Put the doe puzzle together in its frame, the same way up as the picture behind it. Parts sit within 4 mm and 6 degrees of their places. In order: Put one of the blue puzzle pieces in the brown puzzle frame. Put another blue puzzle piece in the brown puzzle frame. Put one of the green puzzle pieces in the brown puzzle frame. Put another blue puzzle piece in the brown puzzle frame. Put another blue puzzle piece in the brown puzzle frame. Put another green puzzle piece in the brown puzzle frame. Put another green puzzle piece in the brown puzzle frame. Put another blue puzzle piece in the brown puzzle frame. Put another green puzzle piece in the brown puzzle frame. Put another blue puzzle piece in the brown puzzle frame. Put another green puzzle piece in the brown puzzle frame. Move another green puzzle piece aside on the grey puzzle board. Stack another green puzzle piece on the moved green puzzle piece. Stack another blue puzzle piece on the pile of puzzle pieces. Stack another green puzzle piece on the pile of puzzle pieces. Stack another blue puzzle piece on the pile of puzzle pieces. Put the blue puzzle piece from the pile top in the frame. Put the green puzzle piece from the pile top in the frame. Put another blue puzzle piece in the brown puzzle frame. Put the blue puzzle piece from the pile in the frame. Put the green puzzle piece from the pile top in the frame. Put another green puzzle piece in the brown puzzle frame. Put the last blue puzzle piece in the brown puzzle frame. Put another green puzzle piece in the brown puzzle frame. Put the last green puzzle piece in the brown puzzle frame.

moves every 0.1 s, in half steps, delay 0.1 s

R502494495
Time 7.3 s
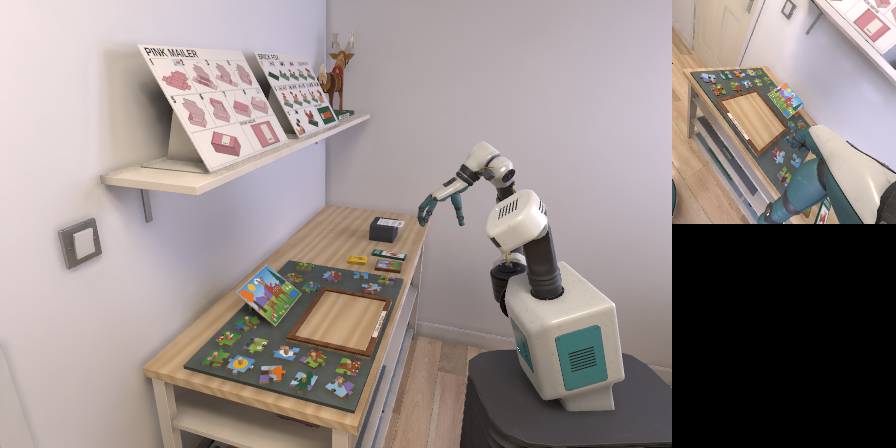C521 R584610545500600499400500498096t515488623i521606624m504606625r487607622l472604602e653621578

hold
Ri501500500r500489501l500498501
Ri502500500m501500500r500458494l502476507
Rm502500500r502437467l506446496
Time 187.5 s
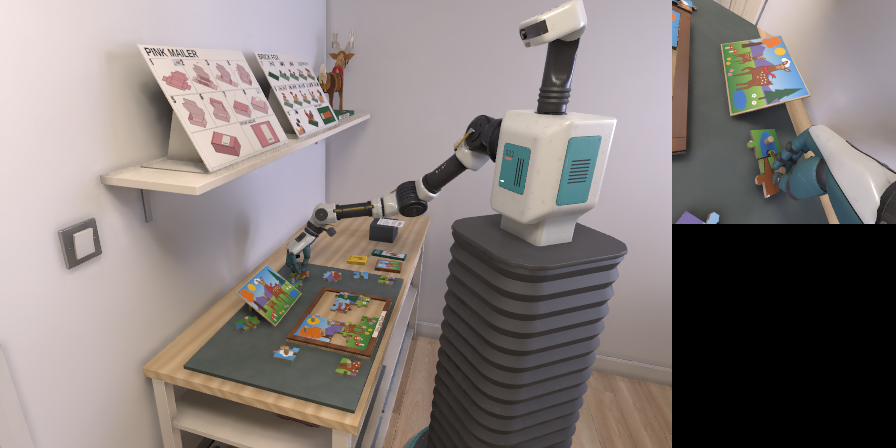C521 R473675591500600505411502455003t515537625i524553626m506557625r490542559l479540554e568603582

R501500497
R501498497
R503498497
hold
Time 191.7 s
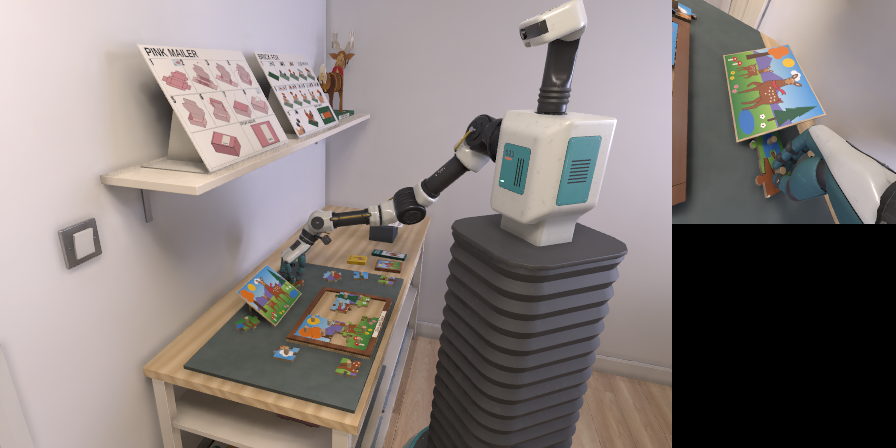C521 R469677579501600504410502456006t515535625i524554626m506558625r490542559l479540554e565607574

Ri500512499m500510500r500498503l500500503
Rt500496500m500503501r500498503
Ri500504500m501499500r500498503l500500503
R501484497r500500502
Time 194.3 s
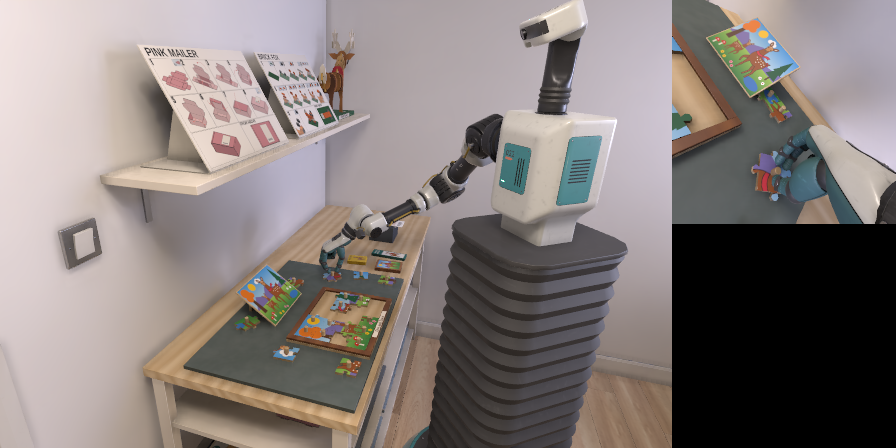C521 R503675593500600500400500493012t515534625i524561625m507560625r491540566l478539560e602599603

Rt500505500i500495500m500495500
Rt500502499i500498500m500499500
Rt500506498i499498499m499498499r499501499l501500499
Rt500507497m499498498r500500497l501500497
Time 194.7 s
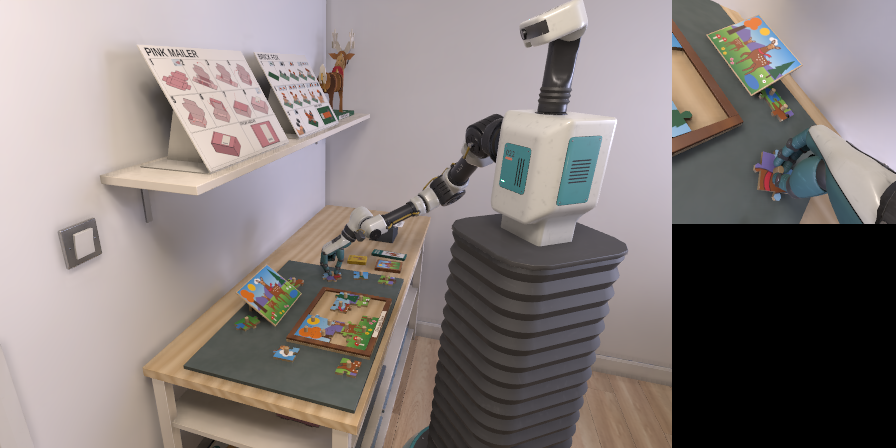C521 R503676593500600500400500493005t515537625i524558626m507557626r491540566l478539560e602600602

Rt501508498i499497499m500497499
Rm500497499r500500497
R499494498i500496499r500500497l500500497
R499478498
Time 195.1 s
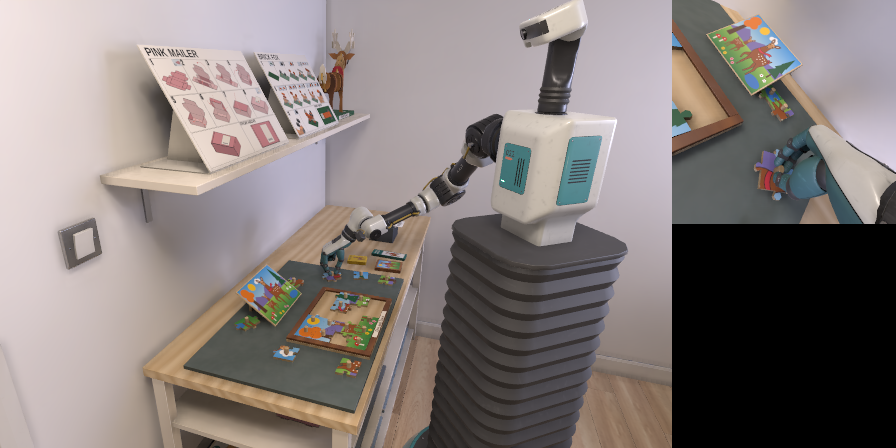C521 R503676593500600500400500493004t515538625i523558626m506557625r490540563l479539557e602600602

R495460498501502502500
R473444497501516502500t500506498r500501499l500501499
R449444496500534500500
R428460495500556500500
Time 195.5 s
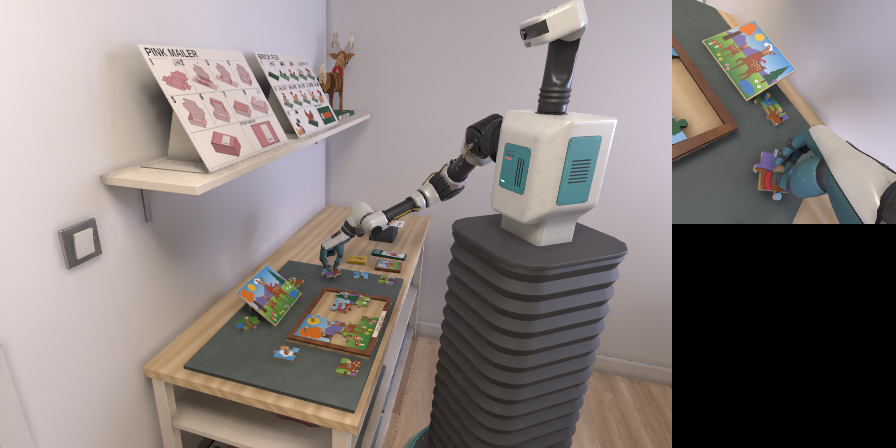C521 R501671593499600500400499497004t515538625i524558626m506556625r491540561l479539555e601596605

R418482497500574500500r499501499l500501499
R415494496500584500500
R416500493502582499500
R427510493502566499500
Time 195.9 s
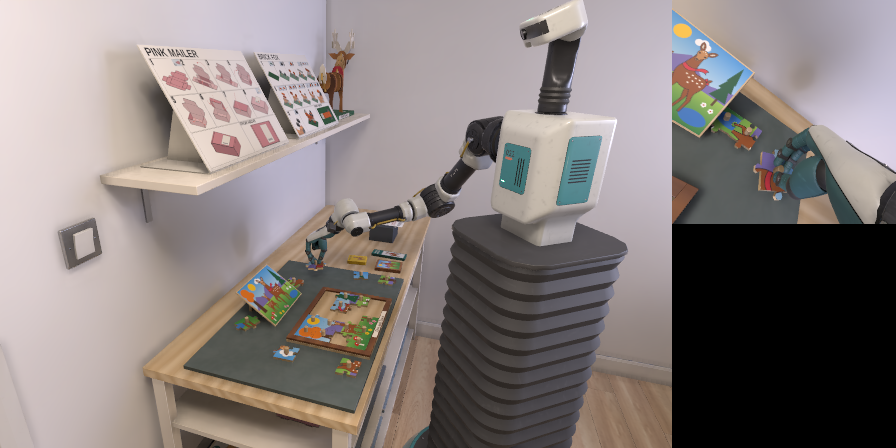C521 R488666593500600499406500534004t515538624i524558626m506556625r490541560l478540554e590609589

R442524494502544499500
R464534496502522499500
R486534497
R499524498
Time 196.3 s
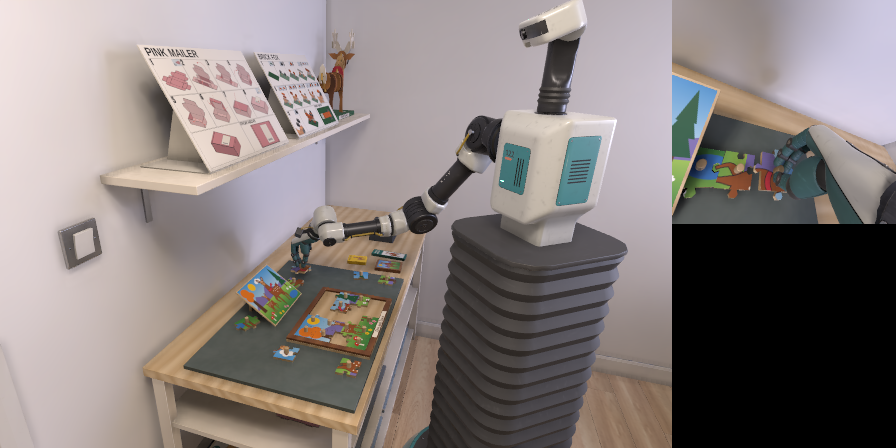C521 R475669592500600499427501568004t515538624i524558626m506556625r490541559l478541553e573613570

R504510499501500502500
R502500499
R502498499
hold
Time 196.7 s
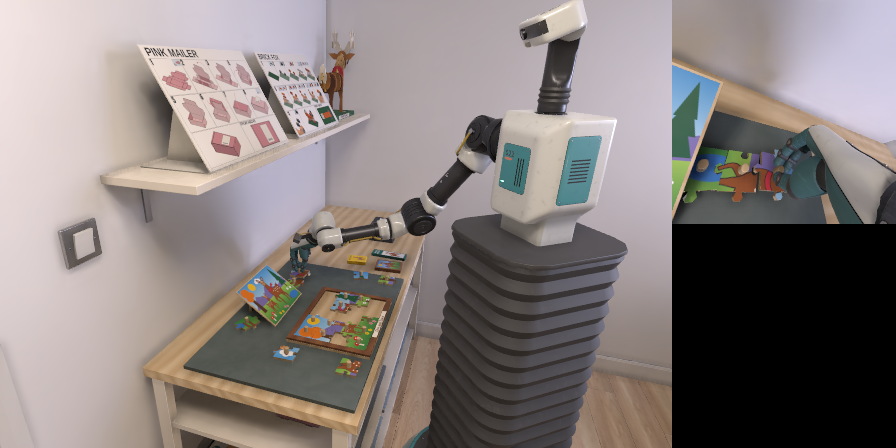C521 R474674592500600500428500569004t515538624i524558626m506556625r490541559l478541553e572614568

Ri499495498
hold
hold
Rt501505499i499497499r500501500
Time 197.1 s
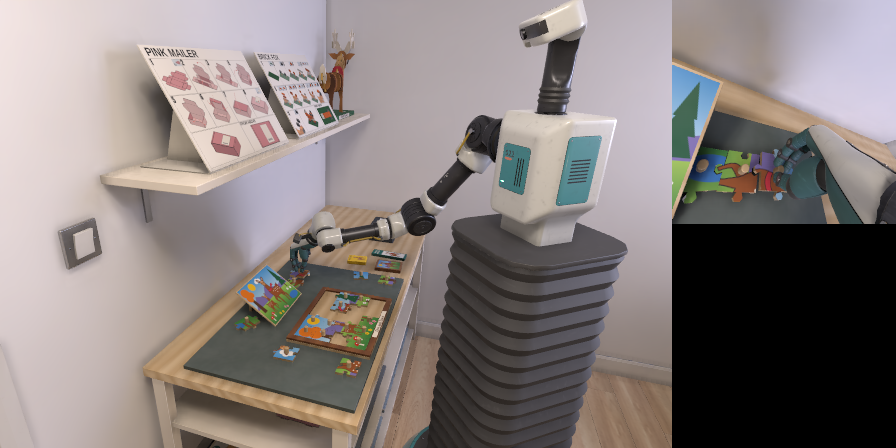C521 R473674592500600500428500569004t515538625i524557625m506556625r490541559l478541553e572614568

Rm500498499l501500501
Rr500500501
hold
Rl500499501
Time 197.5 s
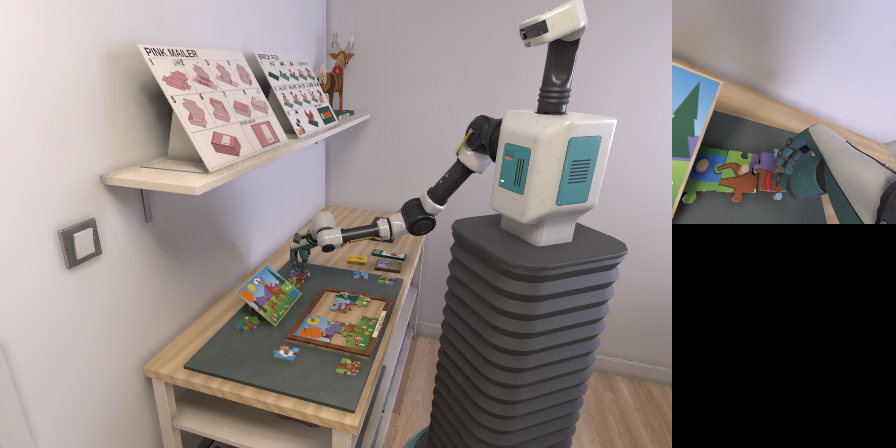C521 R473674592500600500428500569004t515538625i524557625m506556625r490542560l479541554e572614568

R504496499500504500500
R505498496502508499500
R507500495502510499500
R505504496
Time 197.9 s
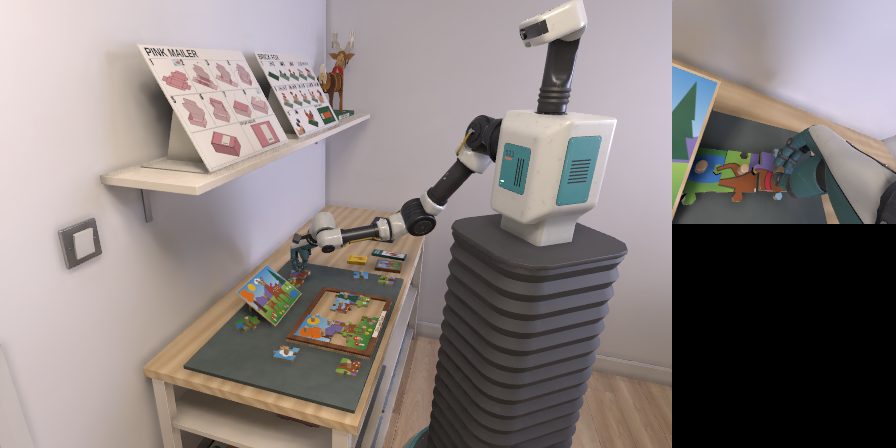C521 R474674592500600500430500572004t515538625i524557625m506556625r490541560l478540555e572614567

R502504499
hold
R501498497
R503498497
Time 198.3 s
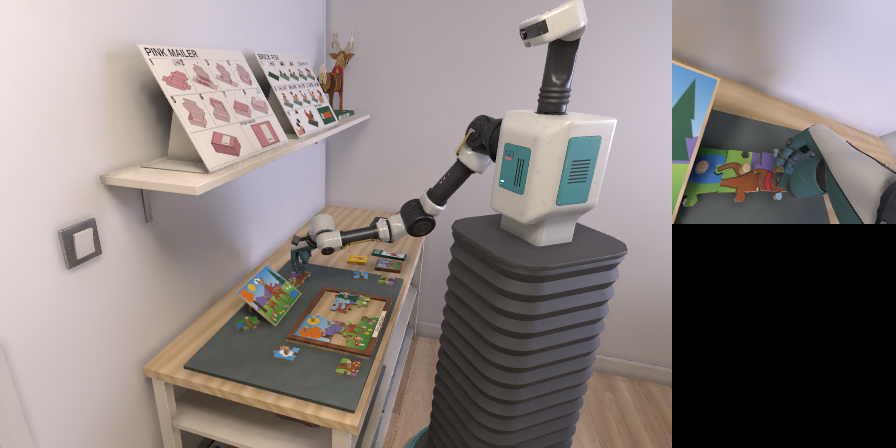C521 R474675592500600501432500573004t515538625i524557625m506556625r490541560l478540555e571614566

hold
R504498500
hold
R501496502
hold
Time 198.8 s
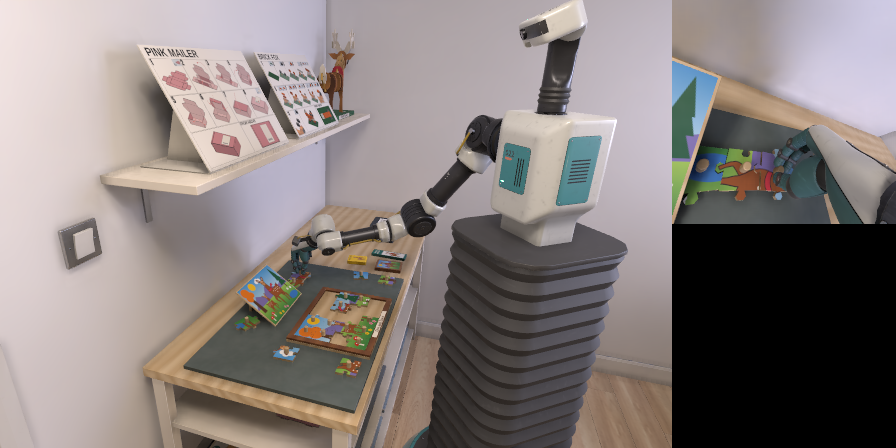C521 R474676591501600501432500573004t515538625i524557625m506556625r490541560l478540555e571614566

R499496498
R500498496
R501502497
R502502499
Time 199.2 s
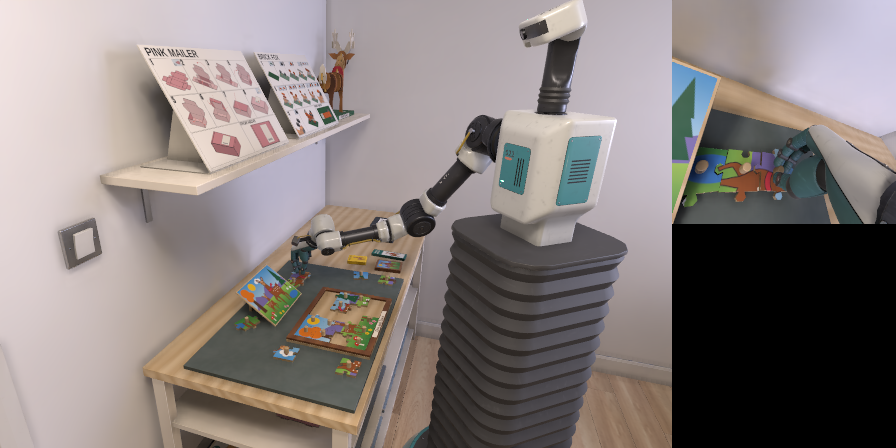C521 R474676592501600501432500573004t515538625i524557625m506556625r490541560l478540555e571614566

R502502499
R502500499
hold
hold
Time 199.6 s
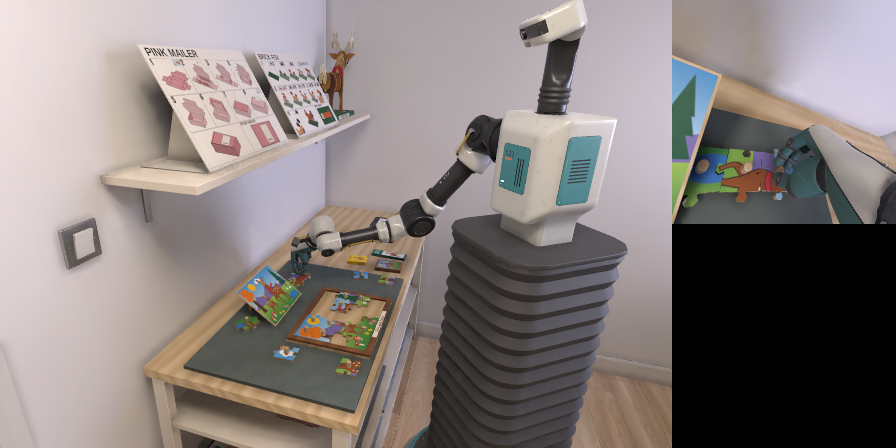C521 R474677592500600501432500573004t515538625i524557625m506556625r490541560l478540555e570614565

hold
R504496499
R503494497
R498494488
R493494475
R489496464500498500500
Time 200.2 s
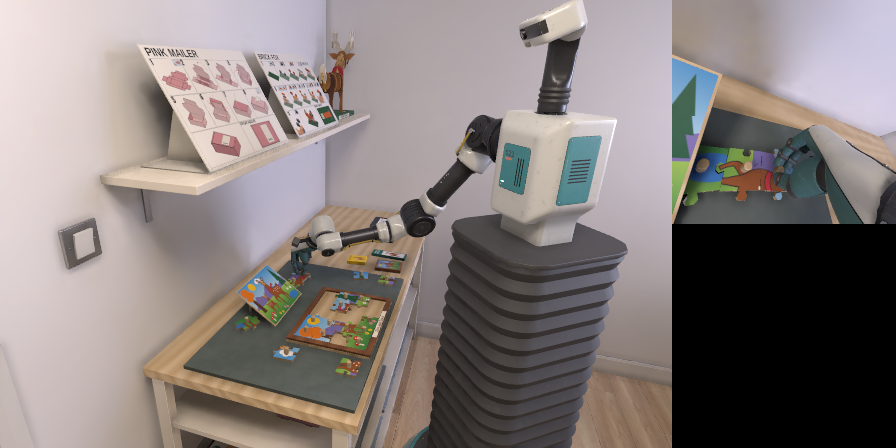C521 R474676591501600501432500573004t515538625i524557625m506556625r490541560l478540555e571614565

R487496460
R487496460500498500500
R488496462500498500500
R490496467
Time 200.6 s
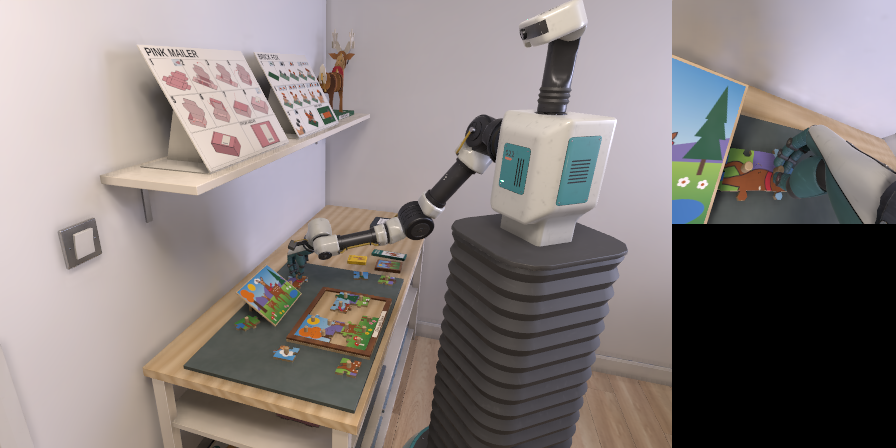C521 R471676584501600501431500572004t515538625i524557625m506556625r490541560l478540555e568614560

R493496477500498500500
R497498486
R500500494
hold
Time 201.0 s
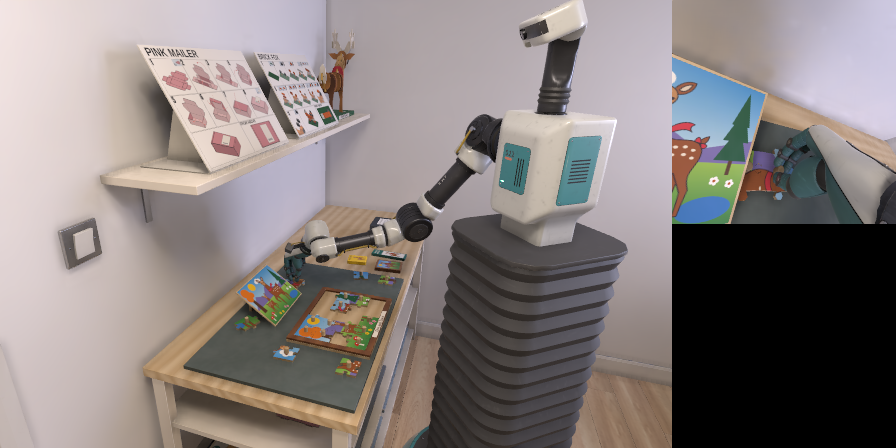C521 R469676579501600500430500571004t515538625i524557625m506556625r490541560l478540555e566614556

hold
Rt501506498
Rl501500499
Rr500501499
Ri499496499
Rl500501499
Rt501503499i499498499m500499499
Rt500500501i500500499m500499500r500499501l500500501
Rt500498500i500502500m500502500l500499501
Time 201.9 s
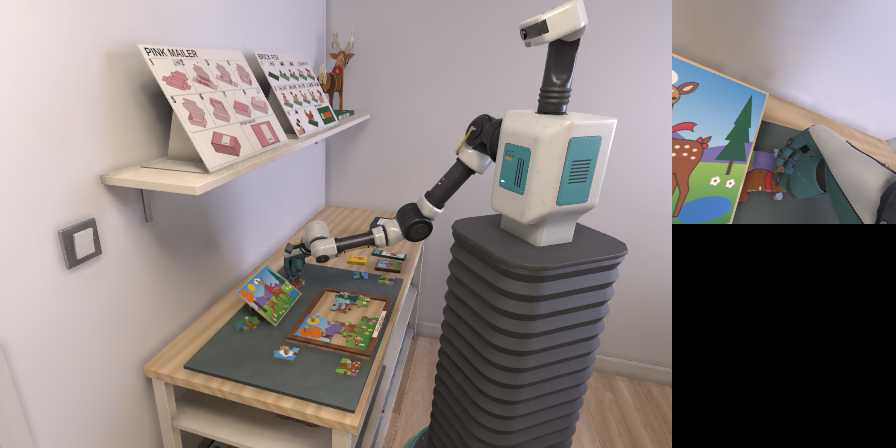C521 R469677579501600500430500571004t515538625i524558625m506557625r490542559l478541553e566614556

Rt500496500i500504500m500504500
Rt500491499i500509500m500509500r500500501l500500501
Ri500508500m500509500r500500502l500500502
Ri500503500m500505500r500499504
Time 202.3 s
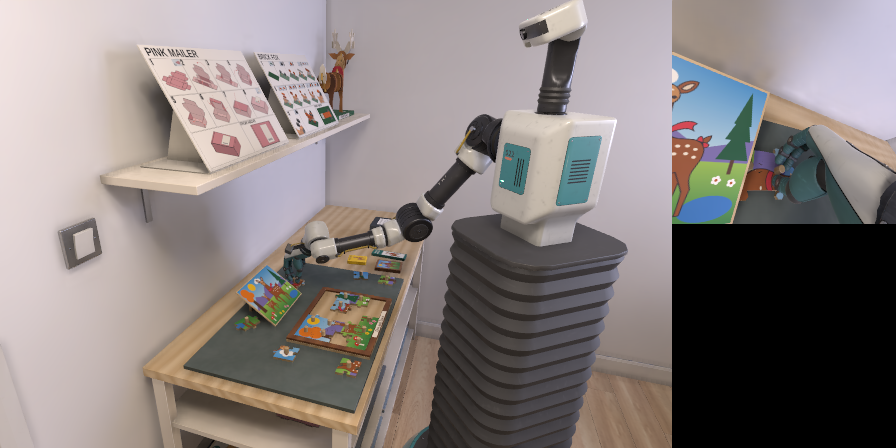C521 R469677579501600500430500571016t515532625i524564625m506563625r490541561l478540555e566614556

Rt500499500m500501500r500499504
R504482499m500499500r500500502l501500502
R506458500r500500502
R530446501501504502500
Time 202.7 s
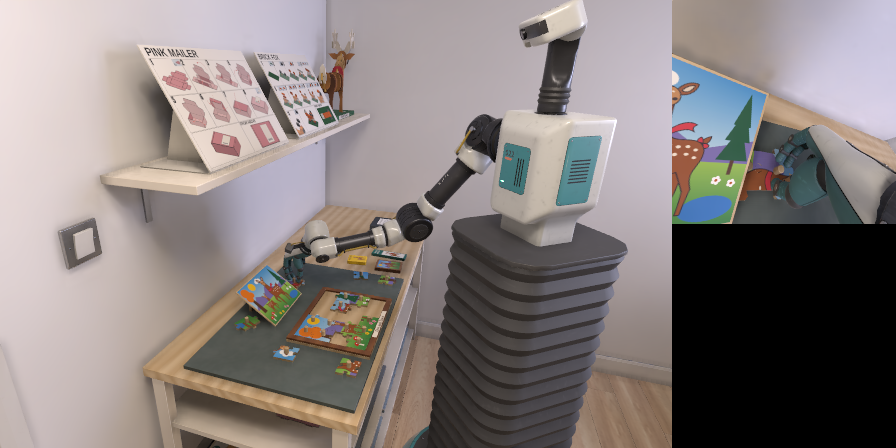C521 R470675579501600500430500571021t515529624i524565625m506565625r490540565l478540557e567614556

R568452504500510500500l500500501
R605472508500516500500
R619484509500520500500l500499501
R623494509500524500500
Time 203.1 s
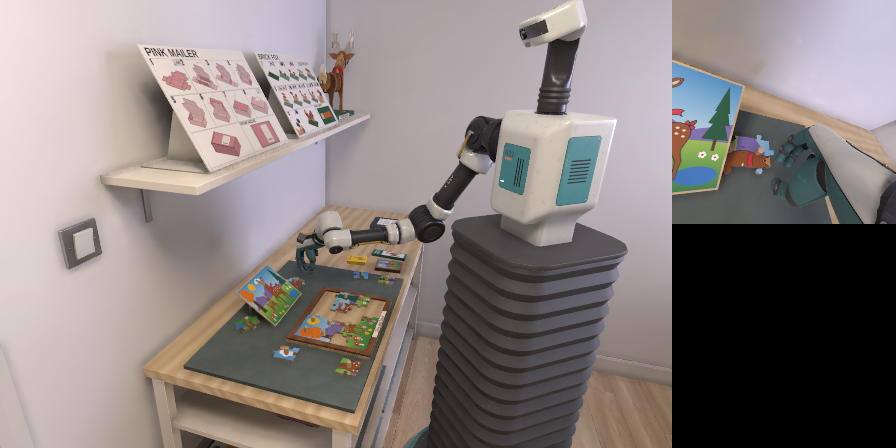C521 R483668580500600501435500576021t515529624i524565625m506565625r490540566l478540559e578618564

R622498508500526500500
R621500508500526500500
R623500509500524500500
R623498509499524498500
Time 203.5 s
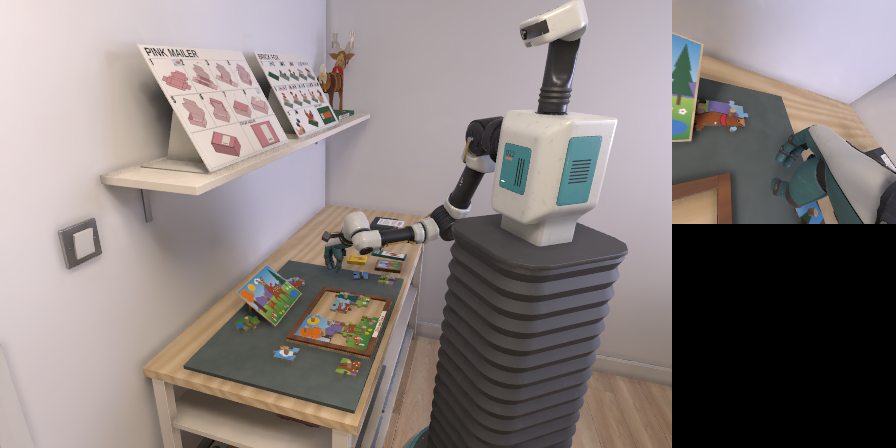C521 R507668582499600501449499586021t515529624i524565625m506565625r490540566l478539559e598620573

R623498509499524498500
R622498508500526500500
R621500508500526500500
R616500508500524500500
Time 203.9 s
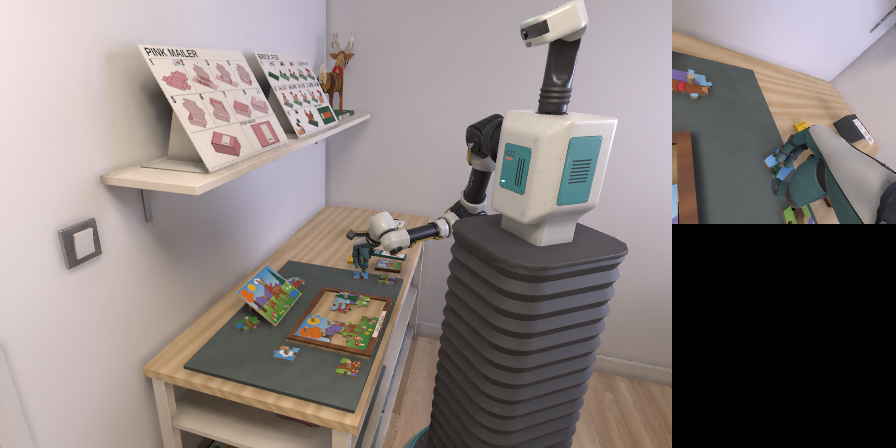C521 R528668584499600500462499592021t515529624i524565625m506565625r490540566l478539559e616617581

R605498508499520498500
R583508505499514498500
R548522501
R519526499
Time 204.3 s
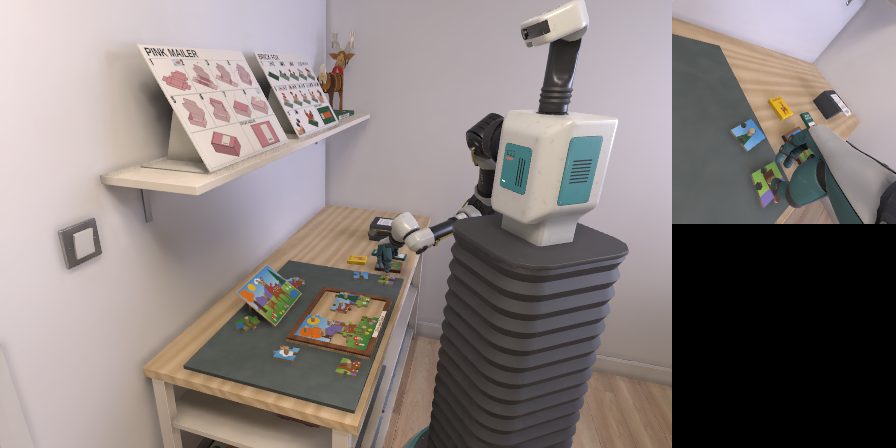C521 R551669586499600500476500597021t515529624i524565625m506565625r490540566l478539559e632610586

hold
hold
R499498496
hold
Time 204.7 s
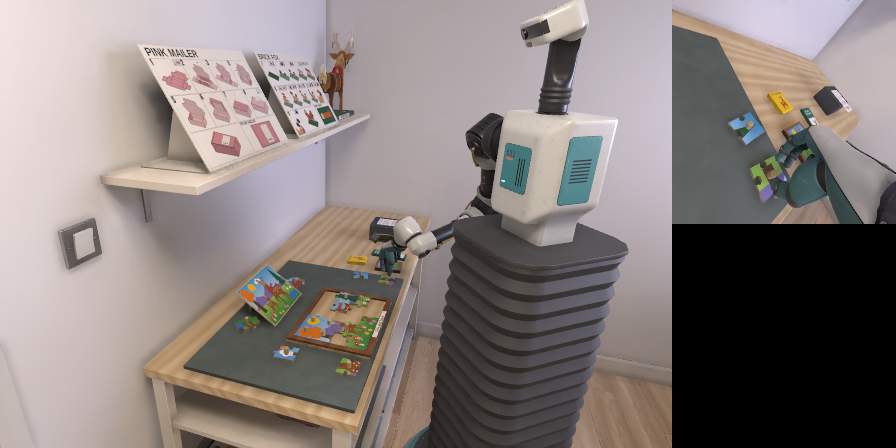C521 R552672586500600500476500597021t515529624i524565625m506565625r490540566l478539559e634610584

hold
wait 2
R497498497
R495500498
hold
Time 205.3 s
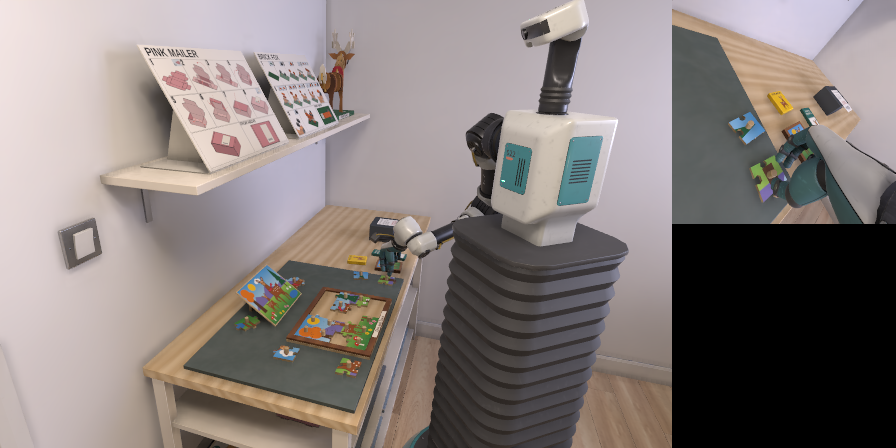C521 R552672586500600500476500597021t515529624i524565625m506565625r490540566l478539559e634611584

hold
hold
R498508494t500505500i500496500m500496500
R497516493
R497520493t500505500i500496500m500495500
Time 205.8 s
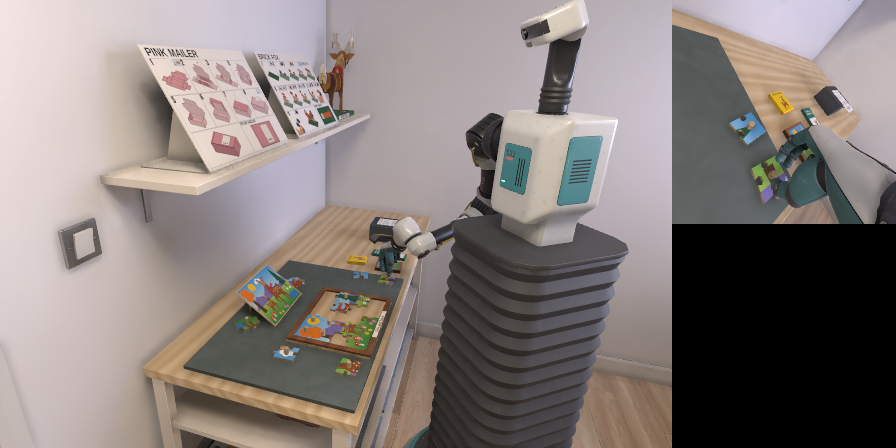C521 R551673586500600500476500597019t515530625i524564625m506564625r490540566l478539559e634611583

R497516497t500505500i500496500m500495500
R499510498t500505500i500496500m500495500
R499504498t500505500i500496500m500495500
Rt500500499i500496500m500501500
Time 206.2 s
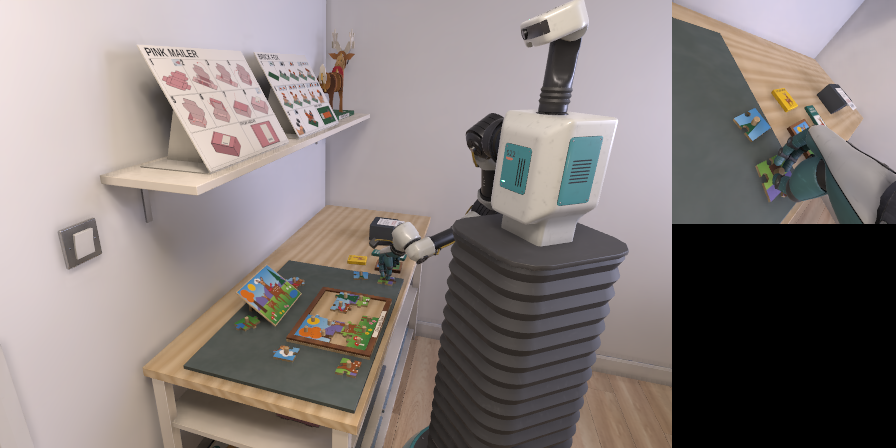C521 R551676585500600500476500597008t515536625i524559625m506558625r490540566l478539559e634613581

Rt500499499i500496500
Ri500495500
Rt500502500i499500500m500498500
Rt500506499i499500499m500497499r500500498l500500499
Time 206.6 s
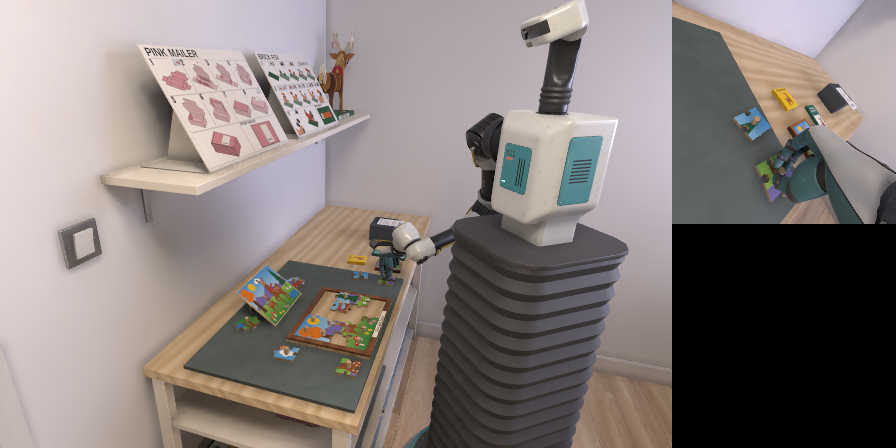C521 R551677585500600500476500597007t515535624i524554626m506559625r490540566l478539559e634613580

R497494499r500500497l501501498
R495472498i500498499m500497499l501500497
R487450499500498500500r500500497l501501498
R458442501500480500500t500503499r500501498l500501498
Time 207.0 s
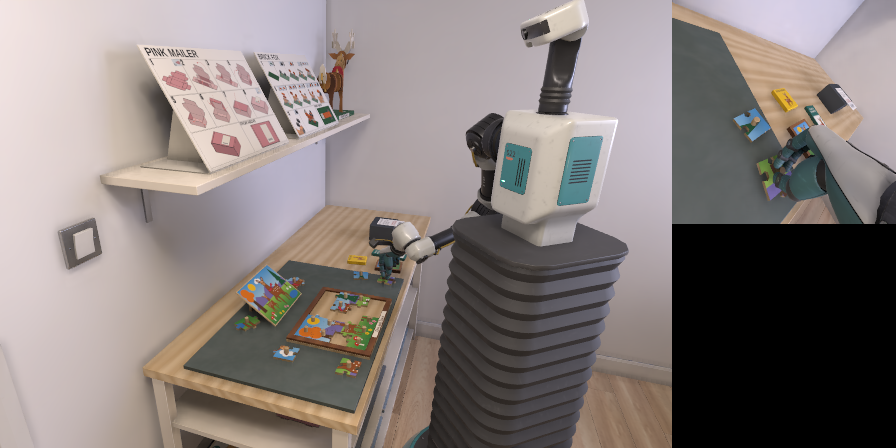C521 R551676585500600500476500597005t515537624i523555625m506559625r490540564l479539558e634613581

R423450505500462500500r500501498
R396470507500442500500
R383486507500432500500
R381496506502426499500t500505499
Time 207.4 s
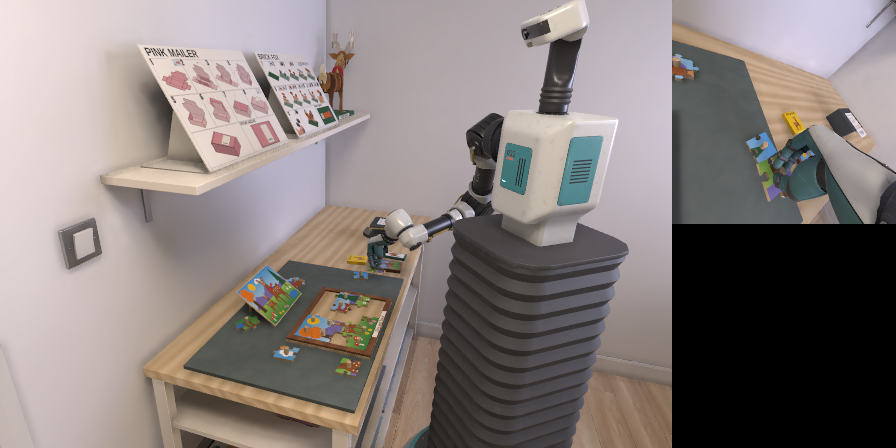C521 R538666586500600500455500589004t515537624i524554625m506558626r490541561l479540555e625608592

R381498506500424500500r500501499l500500499
R382498506500424500500t500506498m500496498
R383496507500426500500r500501498l500500499
R385496507501428502500
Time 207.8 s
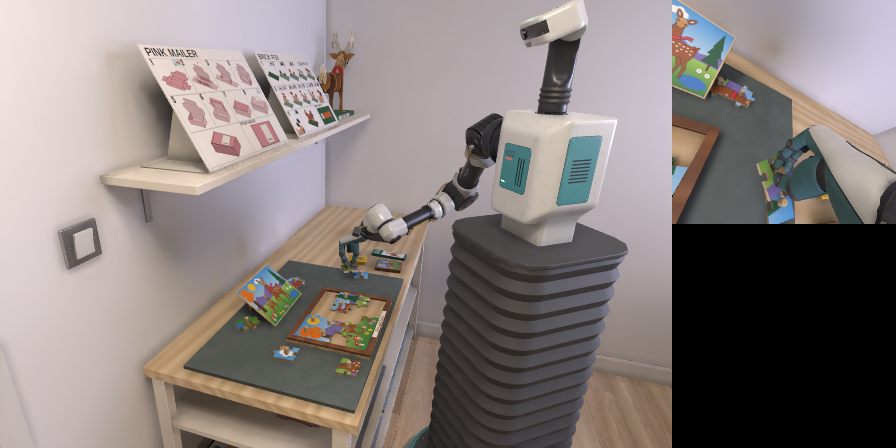C521 R515666588501600500417501556004t515537624i524554625m506558626r490542560l479540555e611603600

R390498507501430502500
R400498507499436503500
R408496507499442503500
R417496506501448502500
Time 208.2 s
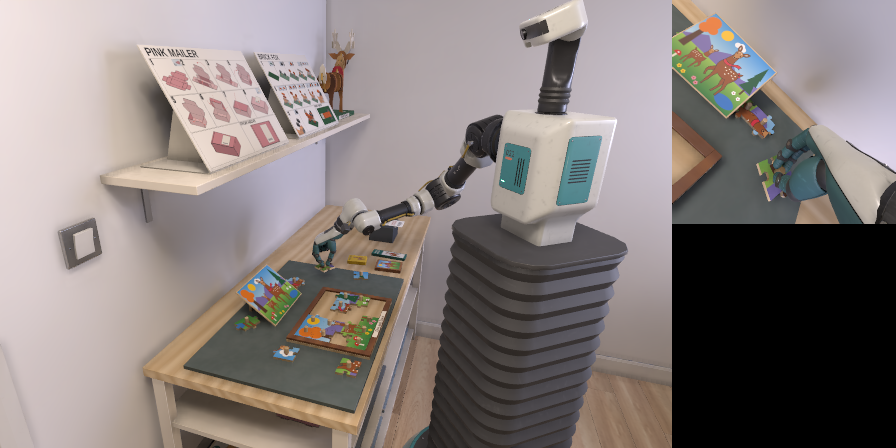C521 R496666590501600500401501517004t515537624i524554625m507558625r490542559l478540554e596603599

R423498505500452500500
R429506505500460500500
R437516502501468502500
R459530498501482502500
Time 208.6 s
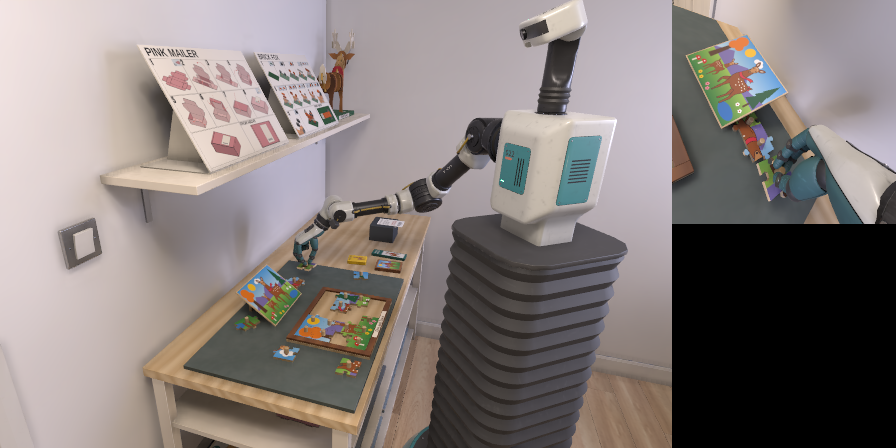C521 R477666592501600500402501480004t515537624i524554625m507558625r490542559l478540554e579603591

R482536498
R497528499
R502514499
hold
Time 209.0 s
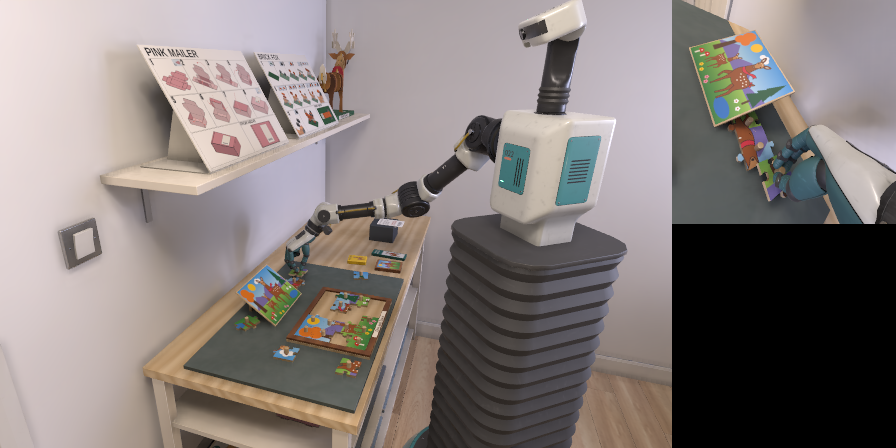C521 R472673592500600500404500472004t515537624i524554625m507558625r490542559l478540554e570604583

hold
hold
R503496497
hold
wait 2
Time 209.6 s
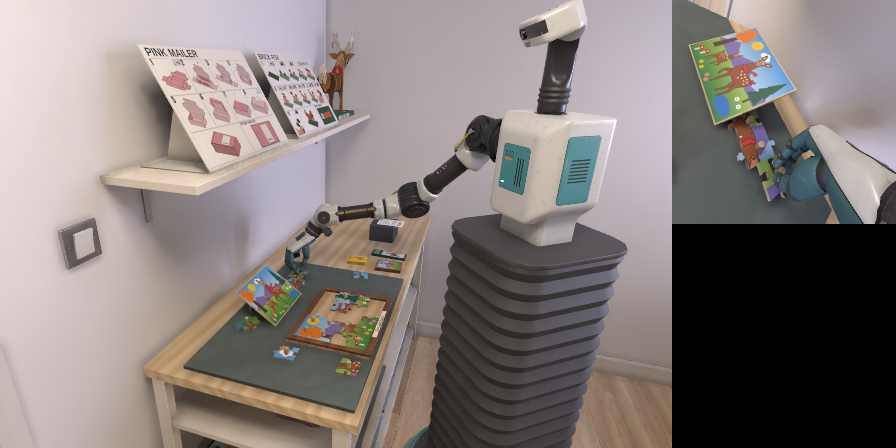C521 R472674592500600500404500472004t515537624i524554625m507558625r490542559l478540554e570604583

hold
hold
R506494500
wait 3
R501496497500498500500
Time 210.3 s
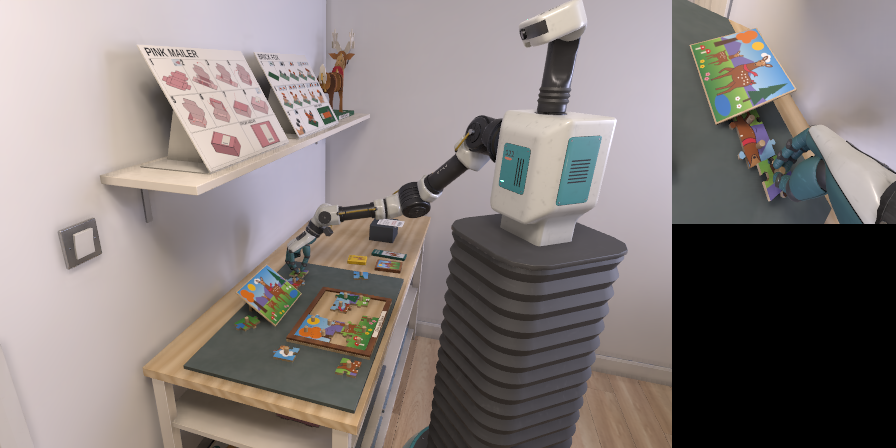C521 R472674592500600500404500472004t515537624i524554625m507558625r490542559l478540554e571604583

R503496497501492504500
R507498497502486506500
R508500499502488506500
R504502499
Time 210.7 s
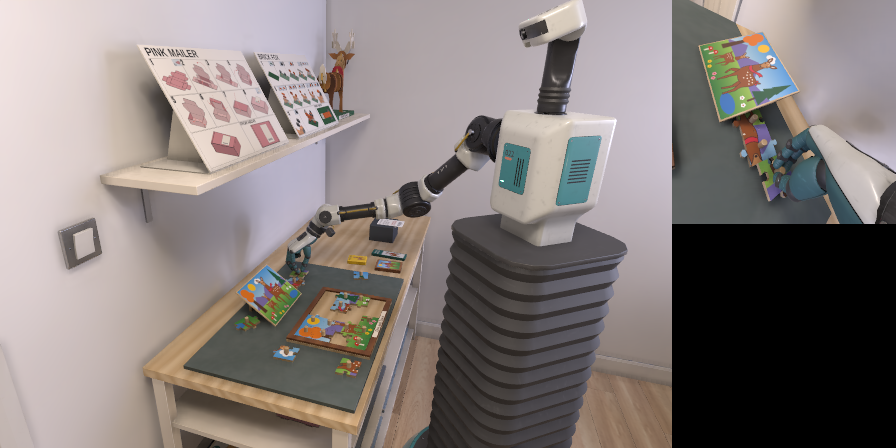C521 R473674592498600501406498466004t515537624i524554625m507558625r490542559l478540554e571604584

R501502497
hold
R501498497
R503498497
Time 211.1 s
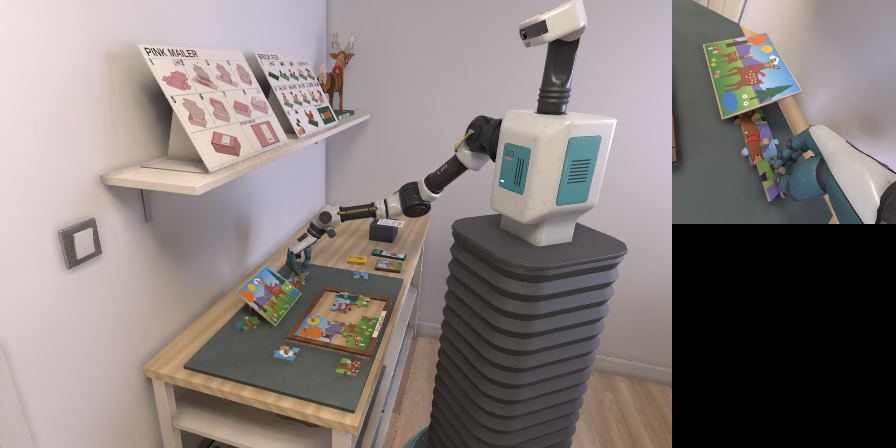C521 R473675592497600501406497465004t515537624i524554625m507558625r490542559l478540554e571604584

hold
R504496500
R503496501t499505499m499495498l500500499
hold
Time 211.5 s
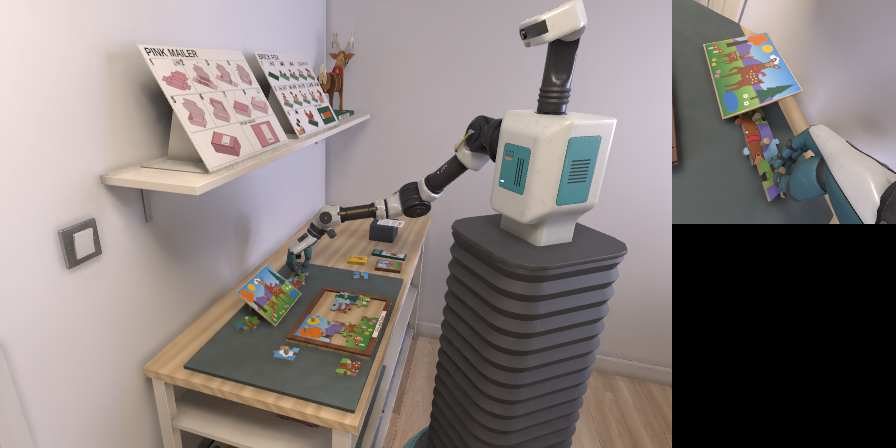C521 R473675592497600501406497465004t515537624i524554625m507558625r490542559l478540554e571604584

R499496498
R500498496
Rt499504498i500500501m500497498
R503502497r500500501l501500501
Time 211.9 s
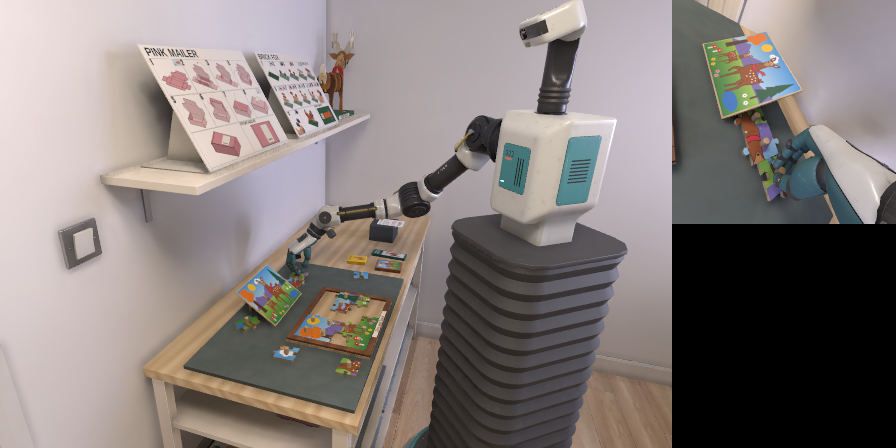C521 R472676592497600501406497465004t515537624i524554625m506558625r490542559l478540553e571604584

R504502499
R501502497i500499499
R501500497
hold
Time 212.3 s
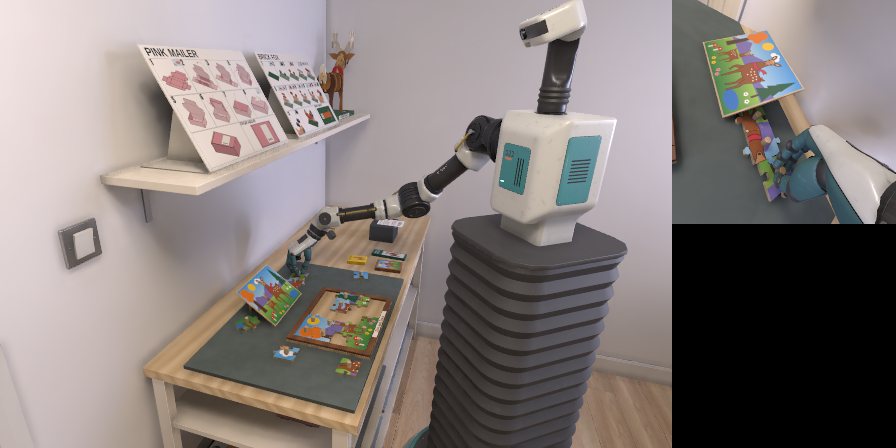C521 R473677592497600501406497465004t515537624i524554626m506558625r490542560l479540554e570605583

hold
R504494499
R503492497
R500492487
R495494474
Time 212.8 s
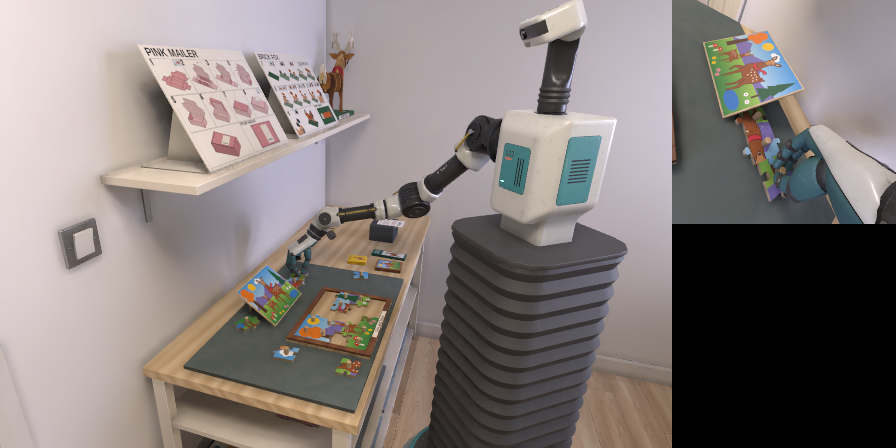C521 R473676592497600501406497465004t515537624i524554625m506558625r490542560l479540554e570605583

R492496462
R492496460
R492496460
R492496460
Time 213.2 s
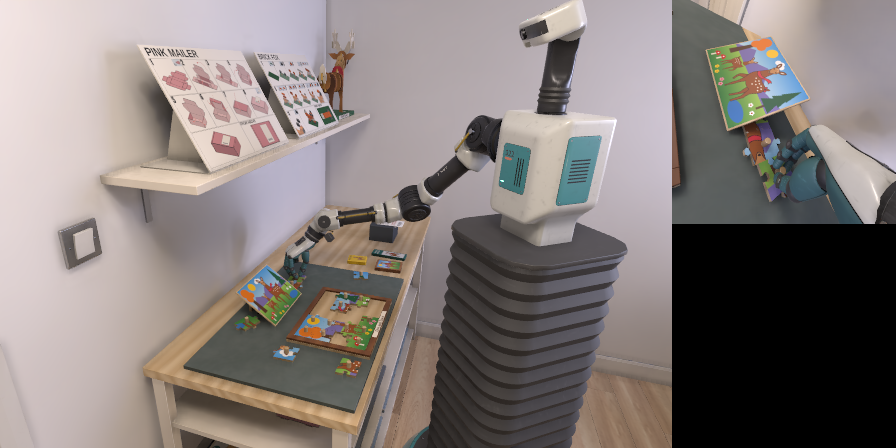C521 R471676585497600501406497465004t514537624i524554625m506558625r490542560l479540554e570606580

R492494467500502500500
R495496474
R499498485
R502500493
